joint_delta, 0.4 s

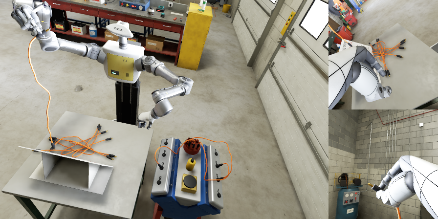R joints 109 48 -41 61 84 -48 38, 784 -107 856, 44 74 -50, 72 4 69, 0, tips 17 40 133, 18 60 135, 7 49 67, -11 46 60. L joints 74 69 -53 86 122 -85 -54, 651 320 301, -3 3 -100, -2 100 3, 16, tips 15 -28 134, 16 -73 135, 7 -47 80, -11 -43 72. Torso joints 775. Base. Camera 1467 435 1200, -75 -1 -66, -14 98 14

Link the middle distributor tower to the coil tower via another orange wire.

R500502500504499500503500t504531485i505469483m500500500r500499501 L500502500503500501502499t501500500i500500500m500500499r500500500 B459525502
